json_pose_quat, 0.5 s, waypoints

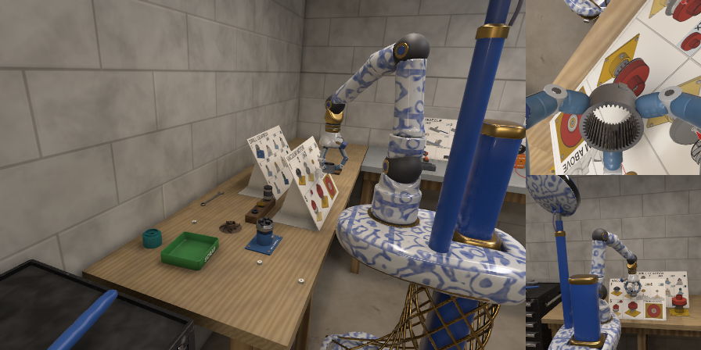R 318 -181 1049, 0 -1 -100, 98 18 0, 43, tips 0 -31 137, 25 14 133, -26 14 133. Base. Camera 104 1017 1416, 36 -87 -32, -92 -39 3
{"arm": {"position": [0.318, -0.181, 1.049], "rotation": [0.003, 0.640, 0.768, -0.003], "gripper": 0.043, "thumb": [0.000, -0.031, 0.137], "index": [0.025, 0.014, 0.133], "middle": [-0.026, 0.014, 0.133]}, "base": [0.000, 0.000, 0.000]}

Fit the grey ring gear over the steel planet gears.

{"arm": {"position": [0.337, -0.059, 1.069], "rotation": [-0.003, 0.681, 0.732, 0.000], "gripper": 0.028, "thumb": [0.000, -0.015, 0.128], "index": [0.008, 0.005, 0.125], "middle": [-0.008, 0.004, 0.125]}}
